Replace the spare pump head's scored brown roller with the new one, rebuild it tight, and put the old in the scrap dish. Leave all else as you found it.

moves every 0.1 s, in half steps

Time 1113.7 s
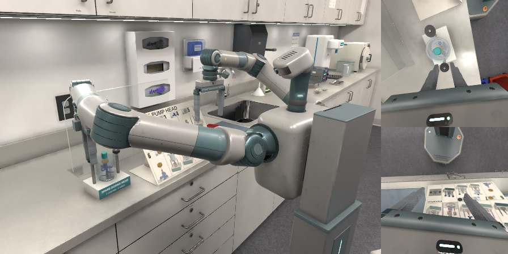C520 R526598553500600500420500439128e590545607 L412619484501600500568500427037e458557413

hold
L504496500500476502500
L504496498500492502485
hold
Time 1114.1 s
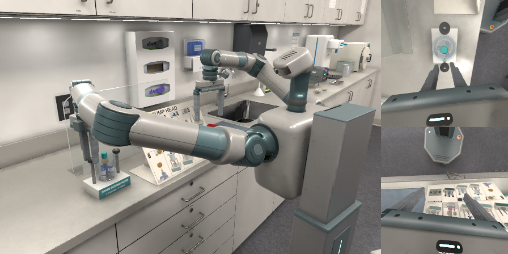C520 R526598553500600500420500439128e590545607 L412619484500600500585500447037e459556413

hold
L504498500
hold
hold
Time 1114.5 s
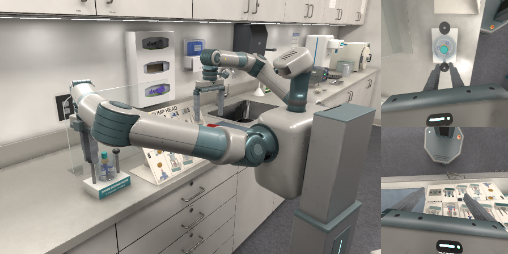C520 R526598553500600500420500439128e590545607 L412619484500600500585500447027e459556412

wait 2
L504498500500508500492
L504498500500544500500
L504498500500586498500
L504498500500620498500
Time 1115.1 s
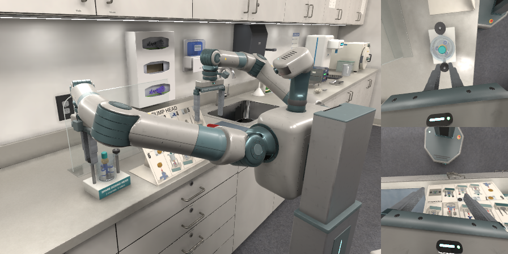C520 R526598553500600500420500439128e590545607 L412619484500600500574500433027e459557412

L504498500500636498500
L504498500500642500500
L504498500500644500500e492520502
L504498500500646500500
